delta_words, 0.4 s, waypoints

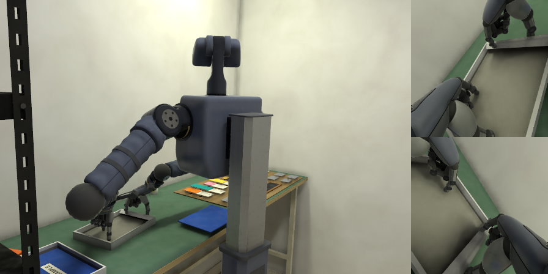R -285 549 1364, -4 99 11, -99 -5 13, 54, tips 15 0 124, 15 94 125, 6 44 74, -10 40 66, -21 39 60. L -369 566 1197, 0 100 0, 48 1 -88, 53, tips 15 0 124, 15 -93 126, 6 -44 74, -10 -40 66, -21 -39 60. Base. Camera 583, 0 15 99, 100 -3 0

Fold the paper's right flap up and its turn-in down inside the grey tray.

R down 7 away 4 tipnear 1 cw 7 tipright 9 close 1t500500500i500500500m500500500r501500500l500501499 L left 1 down 5 near 2 tipaway 0 close 15t500494501i501500500m500500500r500500500l500500500 B500500500
